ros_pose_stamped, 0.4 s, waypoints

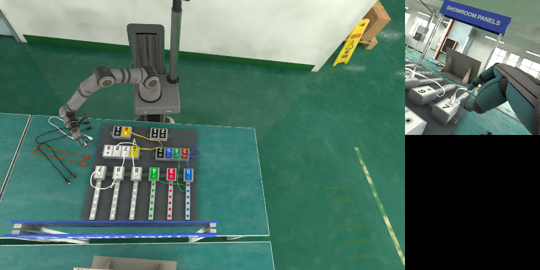R 410 -356 141, 54 46 -70, 79 0 61, 11, tips 12 23 104, 13 57 106, 6 36 62. Base. Camera 1003 18 1366, -44 20 -88, 14 98 15
pose: {position: {x: 0.4105, y: -0.3555, z: 0.1414}, orientation: {x: 0.597, y: 0.703, z: 0.381, w: 0.063}}
gripper: {position: 0.0113}
thumb: {thumb_x: 0.0125, thumb_y: 0.0226, thumb_z: 0.1043}
index: {index_x: 0.0129, index_y: 0.0567, index_z: 0.1056}
middle: {middle_x: 0.0056, middle_y: 0.0363, middle_z: 0.0623}
base: {forward: 0.0000, left: 0.0000, turn_left: 0.000}

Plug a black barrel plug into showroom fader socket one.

pose: {position: {x: 0.4478, y: -0.3907, z: 0.1411}, orientation: {x: 0.748, y: 0.535, z: 0.391, w: -0.027}}
gripper: {position: 0.0116}
thumb: {thumb_x: 0.0126, thumb_y: 0.0230, thumb_z: 0.1043}
index: {index_x: 0.0128, index_y: 0.0570, index_z: 0.1054}
middle: {middle_x: 0.0056, middle_y: 0.0364, middle_z: 0.0625}
base: {forward: 0.0001, left: 0.0000, turn_left: 0.000}
